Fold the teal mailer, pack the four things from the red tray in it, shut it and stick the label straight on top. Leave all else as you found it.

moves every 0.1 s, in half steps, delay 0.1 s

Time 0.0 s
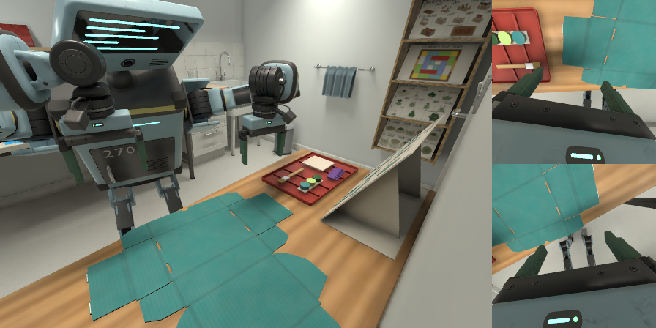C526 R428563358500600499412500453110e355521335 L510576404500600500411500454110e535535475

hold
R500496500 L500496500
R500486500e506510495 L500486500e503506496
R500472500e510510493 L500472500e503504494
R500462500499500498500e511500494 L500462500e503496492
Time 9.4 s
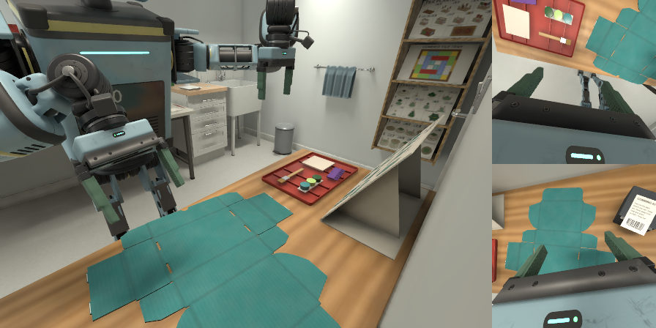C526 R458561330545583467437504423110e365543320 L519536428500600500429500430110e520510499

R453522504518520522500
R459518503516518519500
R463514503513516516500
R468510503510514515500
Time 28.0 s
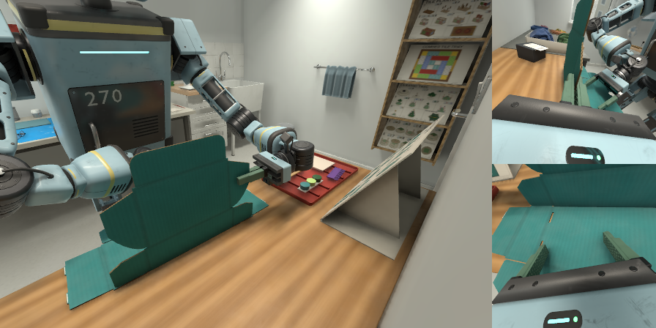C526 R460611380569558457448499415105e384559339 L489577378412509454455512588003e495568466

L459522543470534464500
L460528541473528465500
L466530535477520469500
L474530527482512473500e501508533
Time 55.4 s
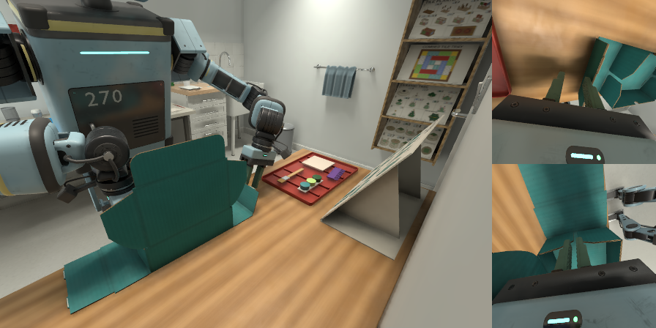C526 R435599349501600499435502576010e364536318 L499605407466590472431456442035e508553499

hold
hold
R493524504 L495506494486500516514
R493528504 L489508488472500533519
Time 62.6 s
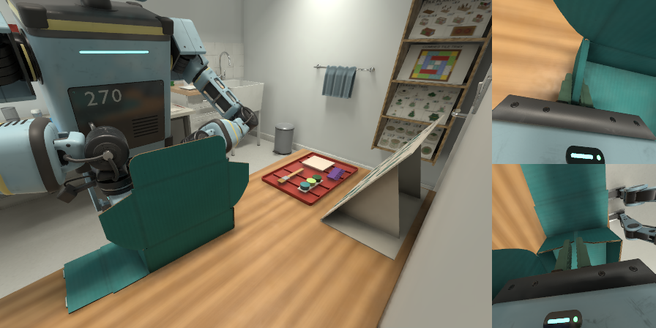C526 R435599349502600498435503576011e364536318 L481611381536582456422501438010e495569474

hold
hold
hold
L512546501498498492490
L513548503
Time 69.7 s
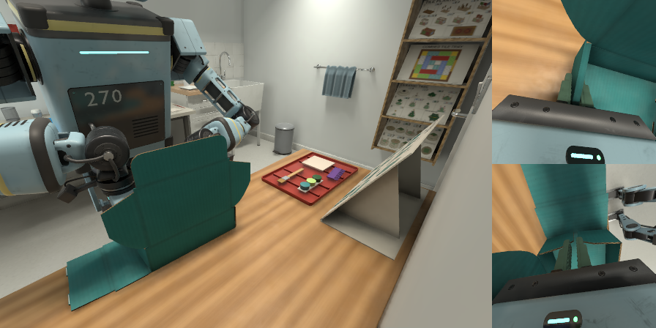C526 R435599350502600499435502576011e364536318 L482609381534581452423494437010e496568477

R494518501 L498496496499502498500
R494514501 L495496496501500497500
R495512503 L495498496502500495500
R496508502 L495500494503500494500
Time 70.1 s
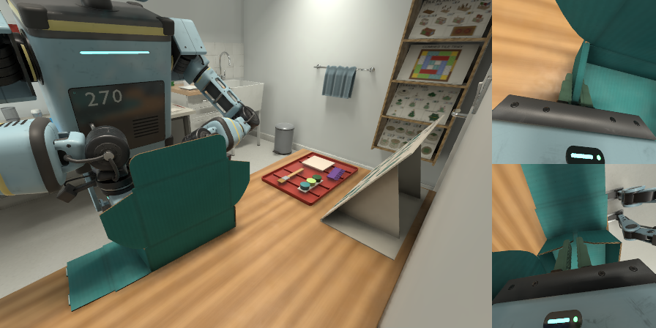C526 R434599349501600499435501576012e364536318 L482608381536581454422500437009e496568475

hold
hold
hold
L499504498499498498507
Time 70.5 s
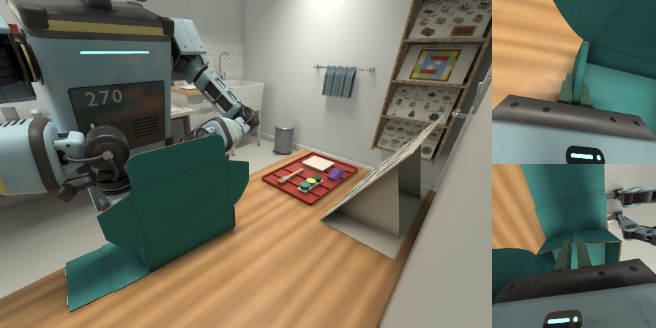C526 R434599349501600499435501576012e364536318 L482608380537581455422501438008e496568474

R497508504 L502506499
R497506504
L502504499501500497500
L500502500501498497507
hold
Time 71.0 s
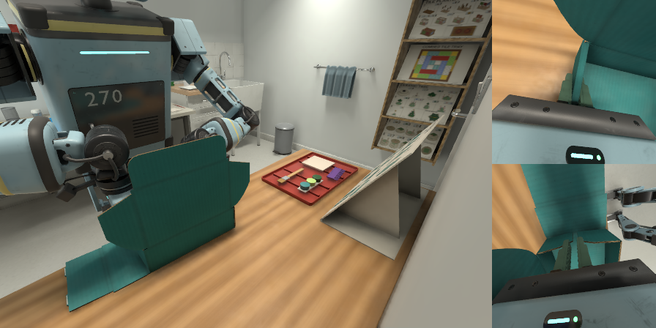C526 R434598349501600499435501576013e364536318 L482608380537581455421501438009e496568474

hold
L504508498501498497500
L505512497503500496500
L507516501
L506518503503498494507
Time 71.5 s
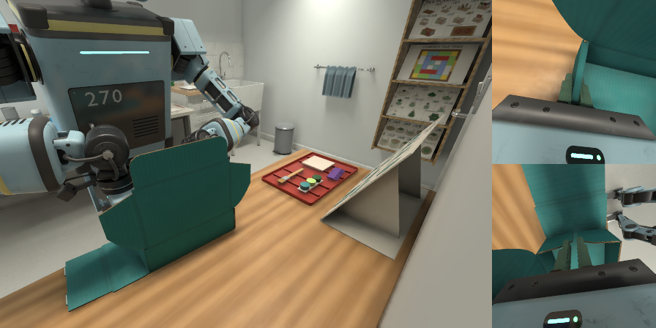C526 R434598349501600499435501576013e364536318 L482609380536581454421501439009e496568474

L506524503
L506528503503496496507
L506534503503496496507
L506538503
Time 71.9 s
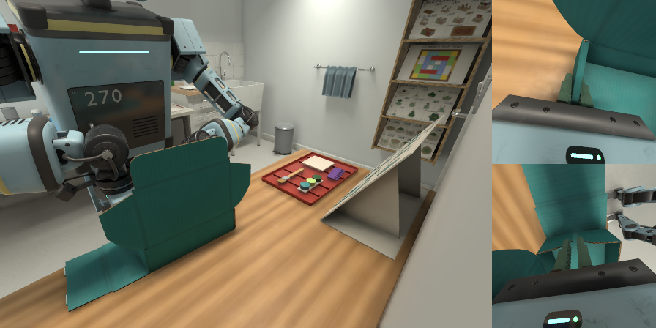C526 R434598349501600499435501576013e364536318 L482610380537581455421502439010e496568474

L506538503502498495507
L508538503
hold
L508536503499496494500
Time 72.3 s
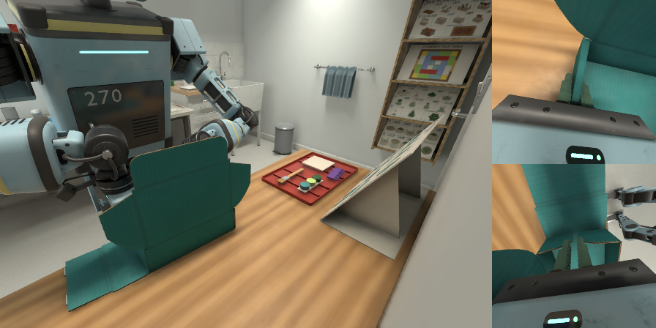C526 R434598349501600499435501576013e364536318 L482611380536582456421502439010e496569474

hold
hold
R486484494507500496516 L504518500495498496490
R471466483512502492540 L502504499492498497500e502500508
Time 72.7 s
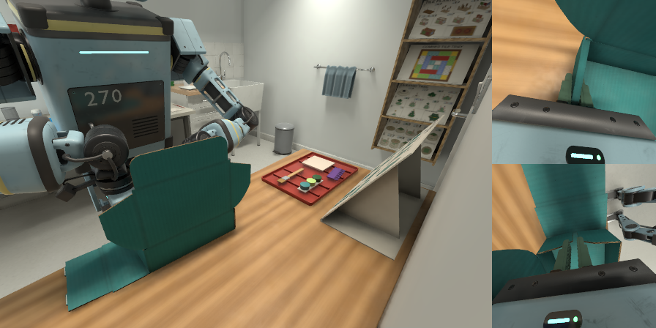C526 R434598349501600499435501576013e364536318 L482611380535583456421501439010e496569474

R460466471514506484539 L502500499
R455486469519506479536
R460526475524504472500
R477556485526504468503
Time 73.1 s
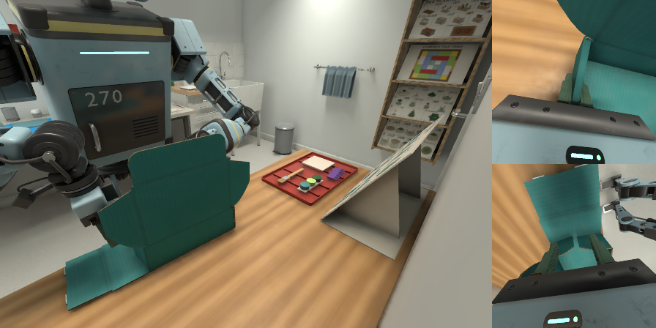C526 R425593344514598511438500578065e347533315 L482610380535581454421500439009e496568475

R502560504524502472500e447518516 L502506499499500498500
R530546523517502480493
R548526536508500489500
R552510540503500496496
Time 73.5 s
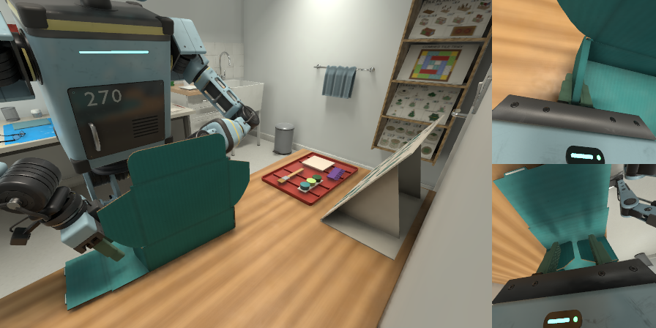C526 R429605347532591525439500579054e337539318 L482610380535582454421500439009e496568475

R548502536
R541500531500500500518
R532500524
R526502520500500500536 L502506499
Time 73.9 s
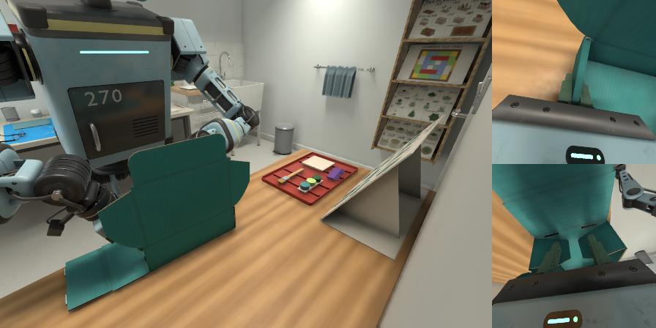C526 R438604353532591526438500579067e346543319 L482610380535582454421500439009e496568475

R520502517
R516502514500500500529
R514500511e515500499
R511502508e512498498
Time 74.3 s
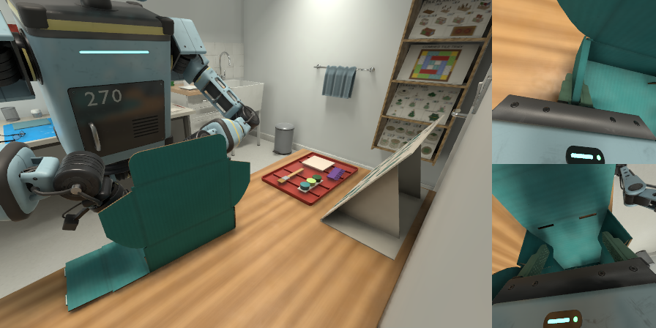C526 R442604356532591525438500579110e351544319 L482610380535582454421500439009e496568475

R506502503
R501502502500500500490
R496502497500500500490
R489502492500500500490
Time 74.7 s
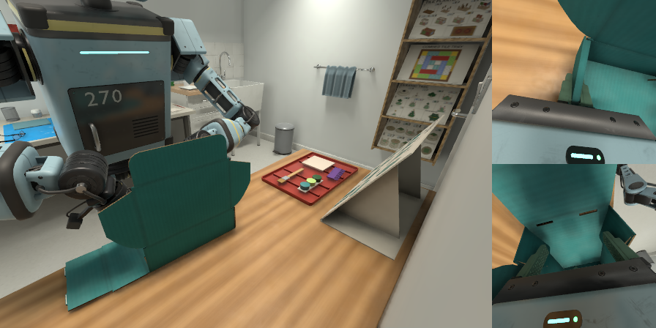C526 R442604357532591525438500579099e351544319 L482610380535582454421500439009e496568475

R481502485500502500490
R475502482500502500460
R469502475500500500467
R462500470500496500490
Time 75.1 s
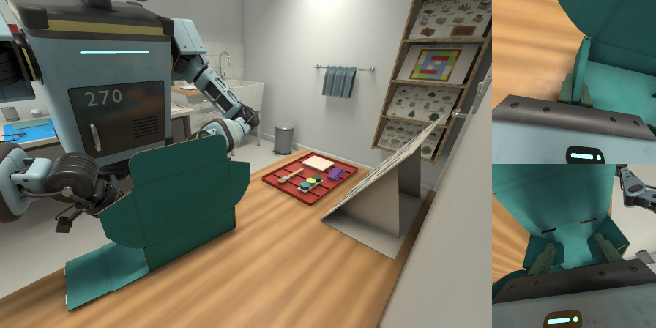C526 R437605353533591525439500579061e345542319 L482610380535582455421500439009e496568475

R446500460496482500489
R434502451489464501480
R439502452484446504500
R450502460481434503487e489472492
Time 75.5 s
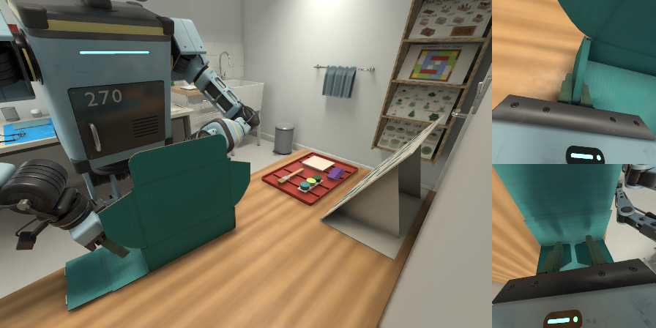C526 R425605343526593525422505562040e336537318 L482610380535582454421500439009e496568475

R458502466481430503500
R458502466479430504491
R457500468479430504500
R458500467479428502491
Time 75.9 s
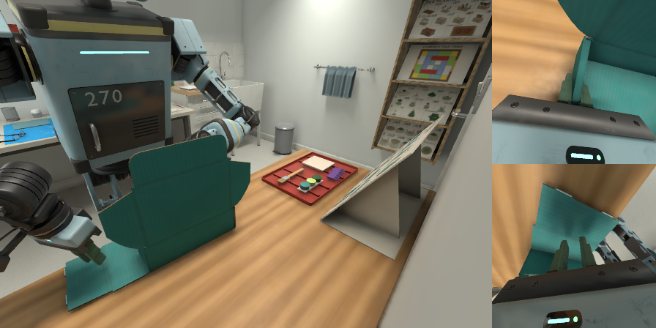C526 R415605336512597520401509514022e334533317 L482610380535582455421500439009e496568475

R458502467480428501500
R458502467479430504494
R456502467479430504500e483478498
R458508467481432503495
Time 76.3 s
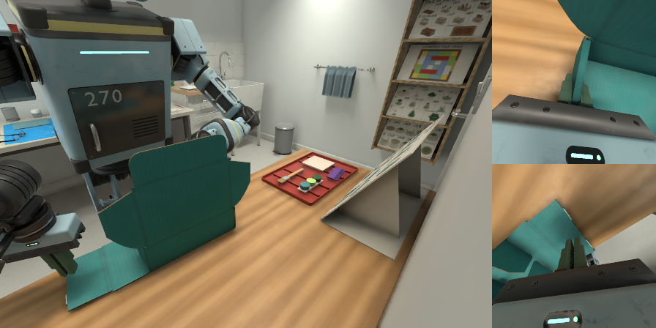C526 R406605329502600508408505461004e331529316 L482610380535582455421500439009e496568475

R470528477487452500500
R483550489492472502500
R493548495496488502500
R500532500
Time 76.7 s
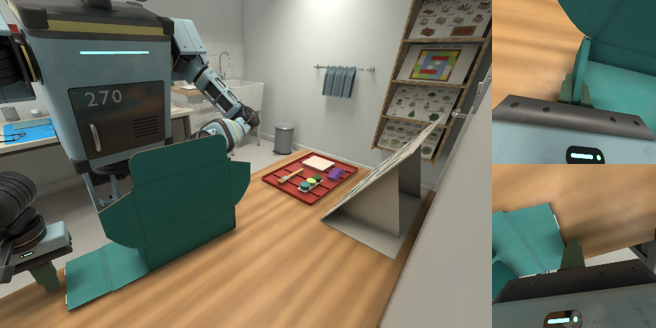C526 R402613326500600501421500439000e330531317 L482610380535582455421500439009e496568475

R500516500
R500516500500500500500
hold
hold
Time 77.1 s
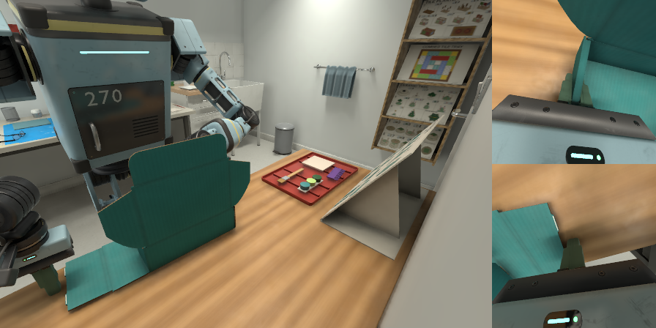C526 R402613326501600500421500439000e330531317 L482610380535582454421500439009e496568475

R509508500499500503500
R516502501497500506500
R521500502
R519500506
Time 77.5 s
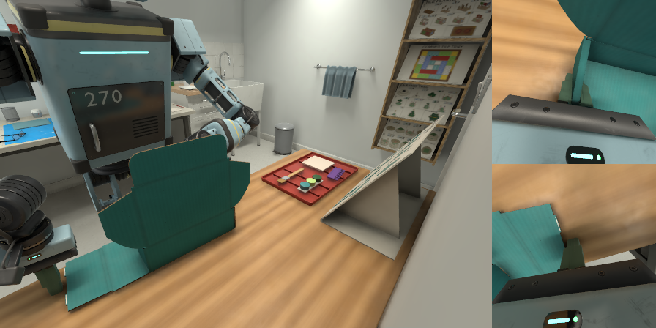C526 R403613326497600498421497439000e332531317 L482610380535582455421500439009e496568475

R512502505
R505500504
R504498503
R504492503
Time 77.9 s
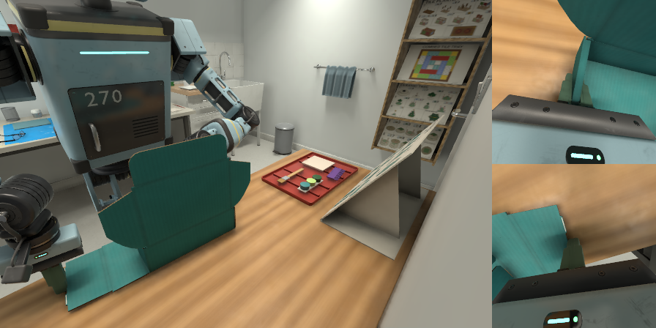C526 R405613326497600498421497439000e334532316 L482610380535582455421500439009e496568475

R505486504
R505480504
R507476505503500496500
R510472506506500495500
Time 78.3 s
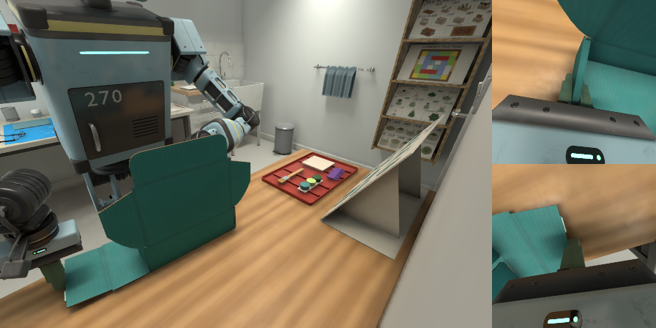C526 R405609327498600498421497439000e333531316 L482610380535582455421500439009e496568475

R512470510504500495500
R515468512503500496500
R519470515507500492500
R520476517512500485518
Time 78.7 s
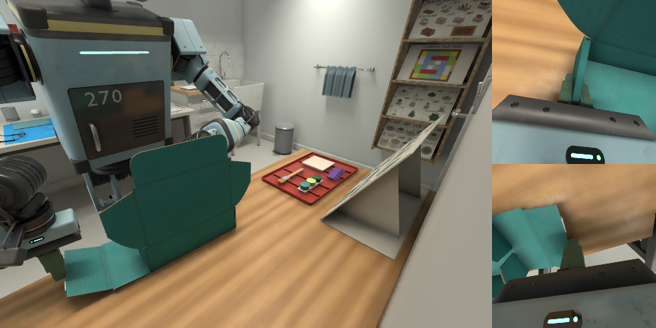C526 R407603328501600501421502439000e333529316 L482610380535582455421500438009e496568475

R517488516520500474500e467488506
R517498516527500466533
R519514519536500457500
R517520516537500454500
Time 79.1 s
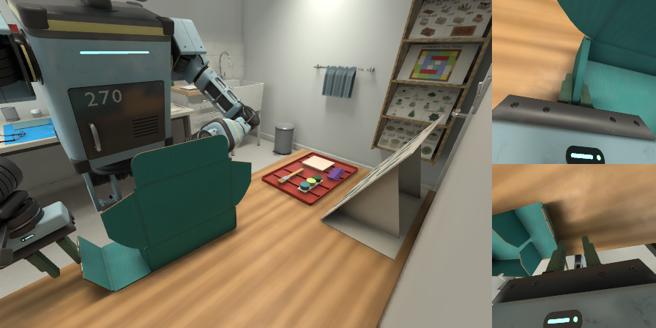C526 R411602331524595520425531442036e324527318 L482610381535582455421500439009e496568475

R510514506524502468500
hold
hold
hold
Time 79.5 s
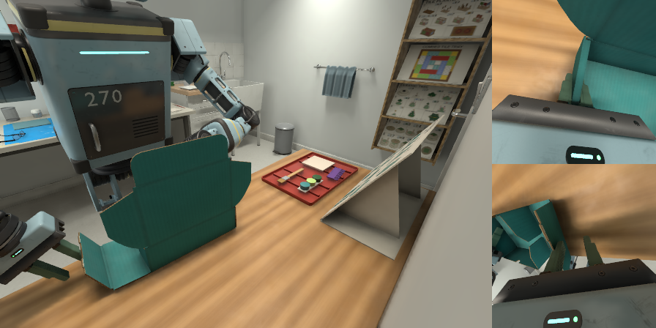C526 R412604332537588529430547446036e319528320 L482610381535582455421500439009e496568475

R508502507514500484514
R514504513527500466519
R521506519532500461500
R528502524530500462516
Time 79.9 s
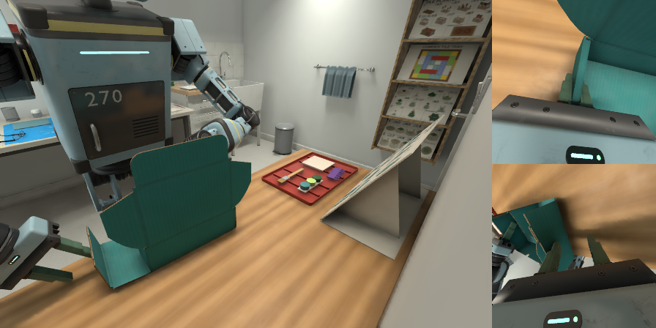C526 R414604334553574542441567455055e316531322 L482610381535582455421500439009e497568475

R536496526524500468500
R536492526517500476500
R540488529511500486500
R541488531504500495490
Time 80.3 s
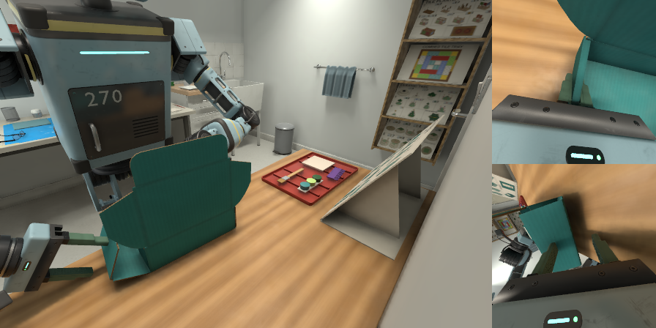C526 R421603339565557550455582465066e317537323 L482610380535582455421500439009e497568475

R542480533499500503500e531496486
R542474533493500508480
R536478526484504513500
R528486519479510515500e533464476
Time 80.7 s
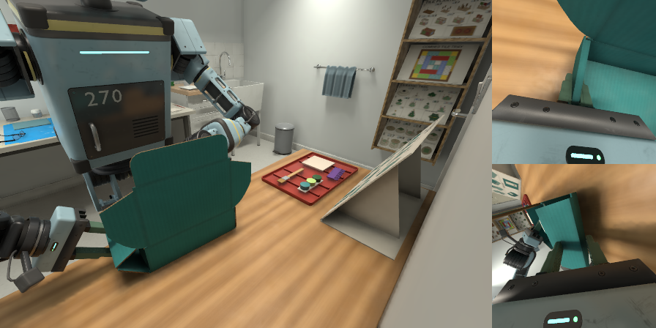C526 R429599345563560548453580463045e322536321 L482610380535582455421500439009e496568475

R525486514476512515500e534462478
R524488512475512513504e536474482
R524492508472514510500e534490487
R522500504471516508500
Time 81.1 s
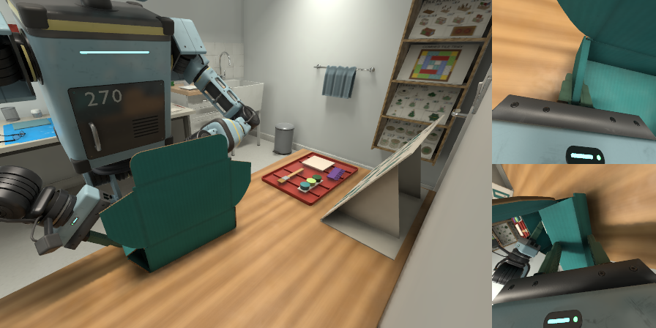C526 R435596349560575528441565453050e331529316 L482610380535582455421500439009e497568475

R523498501470516507500
R521502498467516506503e531542509
R523516493462520500500e527572522
R523530488455524496492e532582526
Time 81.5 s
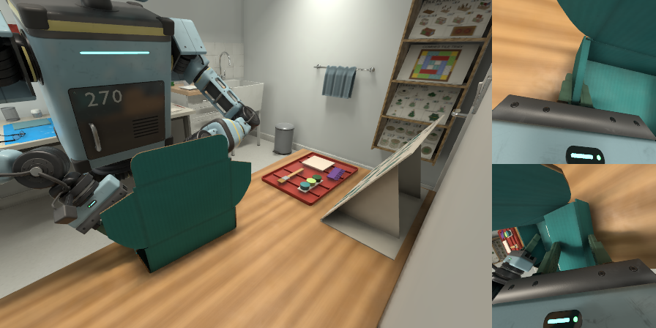C526 R439596349560580502433551447054e337538318 L482610380535582455421500438009e496568475

R519532484453520500500
R515524481450516508486
R506520481455510521500
R502516490466502531490
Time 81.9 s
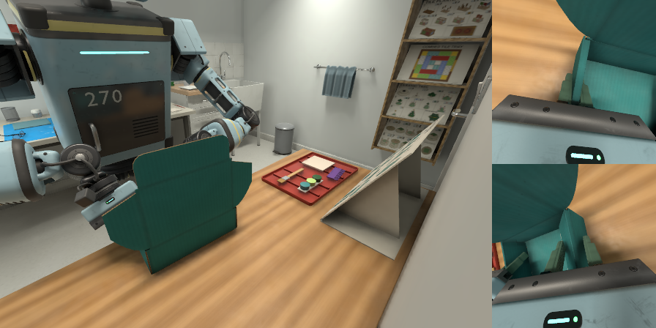C526 R442601346553578468424527441034e349549322 L483610381535583456422500438009e496568474

R495514491474500532487 L496504497
R493512495480500526490e549500504
R492508493487500518500
R491508491495498512490
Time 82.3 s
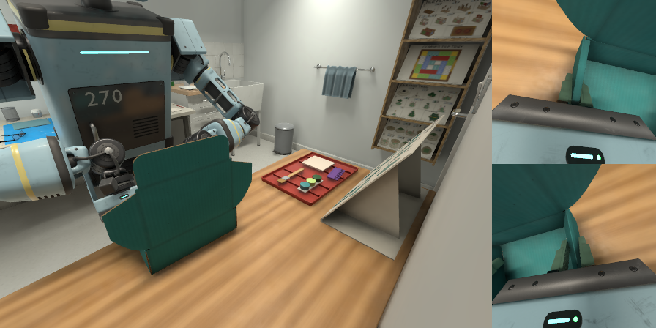C526 R441602345539580455421504439019e359549323 L483610380535582456422500438009e496568474

R492506493503500501491
R495504494511500487492
R495504496515500481492
R498504496514500484492
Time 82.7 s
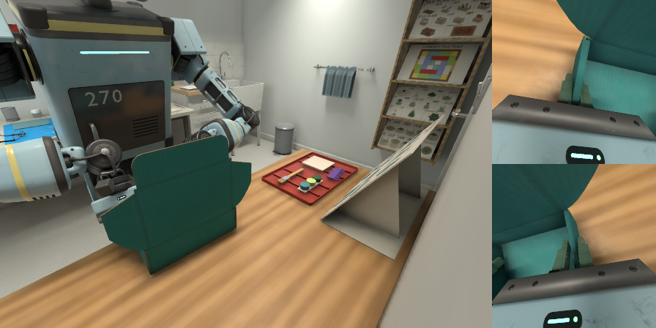C526 R441602345544580459422511439016e356549322 L482610380535582456422500438009e496568474

R498506496501500502500
R498508496488500520500
R498508496482500525493e552500505
R498508496483500524494e547498505
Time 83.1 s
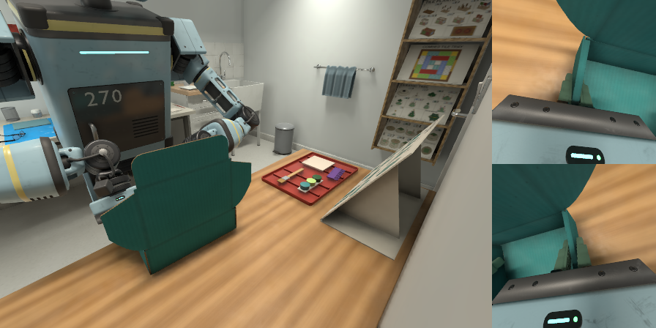C526 R440603345539581455421504439010e358549323 L482610380535583456422500438009e496568474

R498506496490500516495
R497506499495500507495
R497506499498500505495
hold
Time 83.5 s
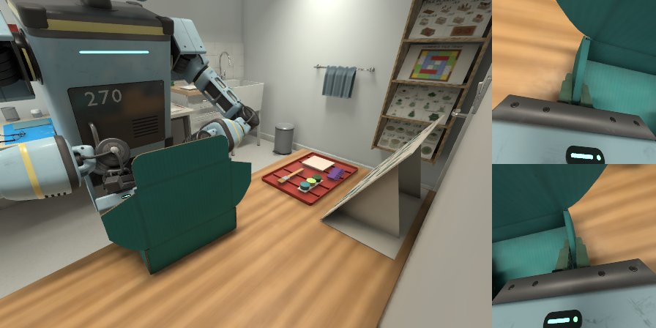C526 R440603345535580452422497438009e361549323 L482610380535582456422500438009e496568474

R499506498498502505500
R499506498
hold
hold
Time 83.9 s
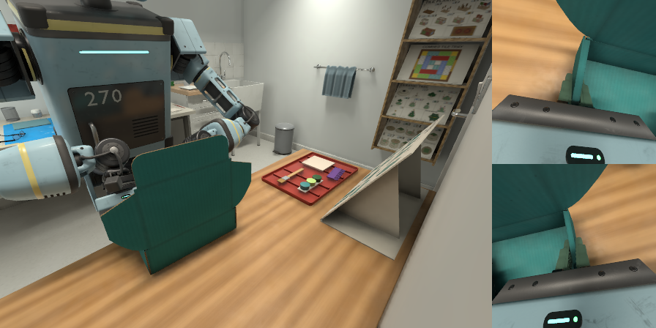C526 R440603345535581452422497438009e361549323 L482610380535582456422500438009e496568474

R503520494499500503507 L499504498495502496507
R507532492501498502500
R505534493499500503507 L497502499494504497507
R500530496
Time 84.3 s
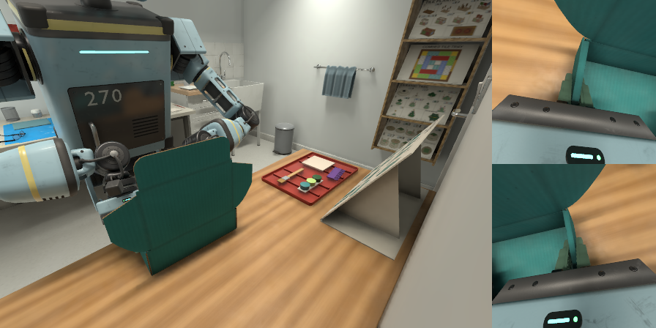C526 R441606344537580453423499437010e360550324 L483610380535582455422500438010e496568475

R498524496 L497506499
R496524497 L496508497
R496524497 L497512499
R496526497 L497518499
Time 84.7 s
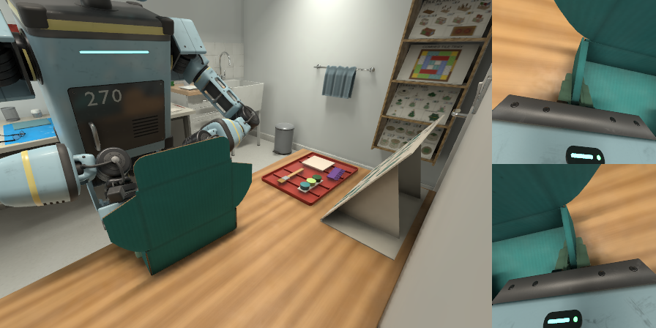C526 R441608343537580453423499437010e360551324 L483610380536582455421500438009e496568475

R496528497 L497522499
R496532497 L497528499
R496534497 L497532499
R496536497 L497534499
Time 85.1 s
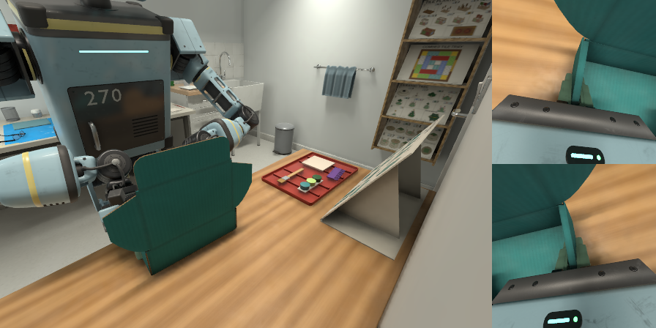C526 R441609344535582454422499437010e360551324 L482610380536582455422500438010e496568474

R498534496 L497534499
L497534499496502497500
hold
hold
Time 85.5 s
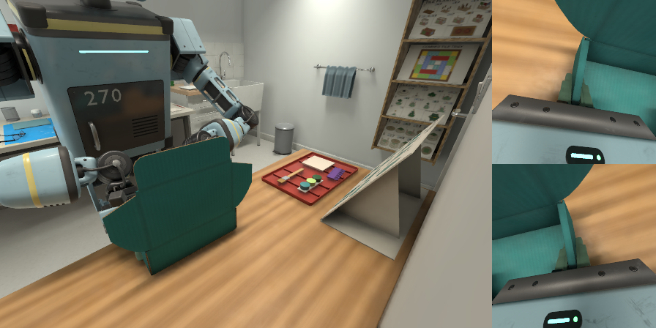C526 R441610344535582455422499437010e360552325 L482611380535582456422500438010e496568474

R507512496496500500500e509502500 L504514498496502497500
R518496495498498501500e516494496 L512498498499500498500
R547488491499496498500e534492500 L537488497499498498500
R575484488497496499500e552490509 L560482494496496497500
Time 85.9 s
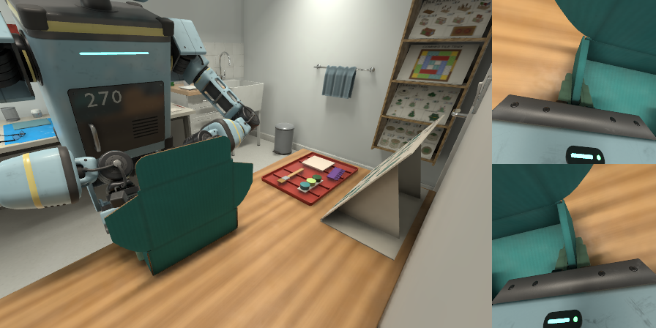C526 R445609343536582456423499436010e363551324 L486610380536583457422501437010e498568475

R586492487500494500500e561490514 L570488496498494501500
R587500486501494502500e565492516 L574494495500494500500
R588506488501494502500e566496520 L576500495500494500500
R587504486500494500500e565496525 L578500494500494500500
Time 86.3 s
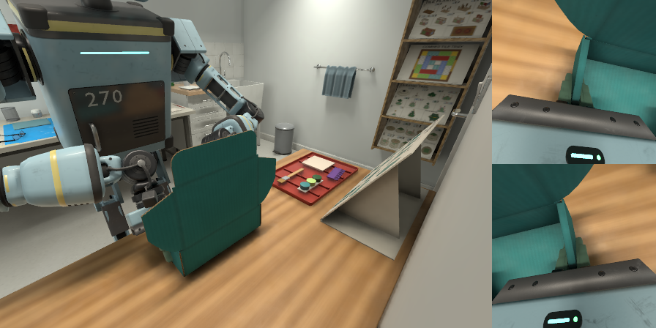C526 R461608341538582458426500433009e372549326 L500608380538582458425501433009e501564477

R578512489500496500500e557498527 L567508495501494502500
R563518492498496501500 L555516497
R534518496 L529514499498498501500
R511510499 L508504498
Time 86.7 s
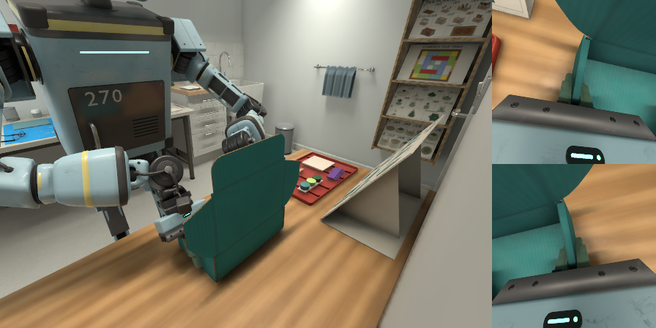C526 R477609338539582459429499430009e385548331 L515610379540583460428500430009e503560477

R500510500500500500500
hold
hold
R500500500500500500500
hold
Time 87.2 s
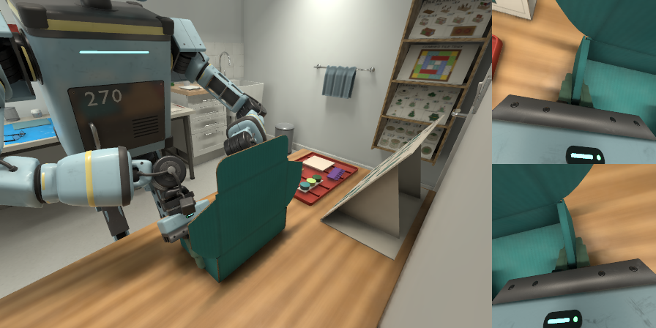C526 R477609338539583460429499430009e385548331 L515610379540583460429500430009e503561477

hold
hold
R500500500
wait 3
R498502501500500500510 L496504500500502500510
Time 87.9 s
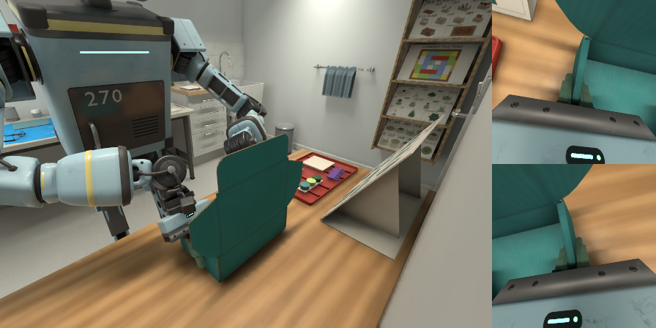C526 R477608338540582459429499430009e385548331 L515610379540582459429500430009e503561478

R498502501500500500507 L496504500500502500506
hold
hold
R497502499500500500516 L500502500502500499517
